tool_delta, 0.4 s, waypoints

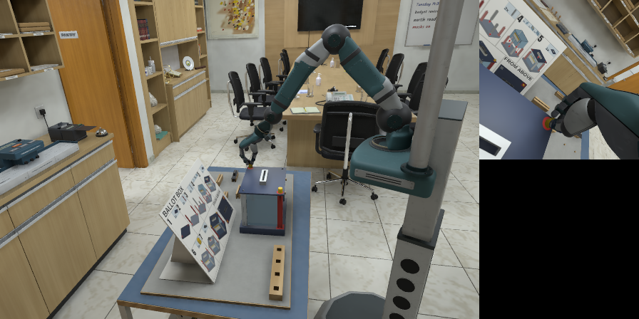R 18 579 1258, 6 100 3, -96 5 27, 2, tips 14 38 124, 21 57 126, 4 53 123. Base. Camera 807, -2 41 91, 100 4 0

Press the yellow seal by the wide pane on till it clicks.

R504498518504500499513t499501500i500500500m498530509 B500500500
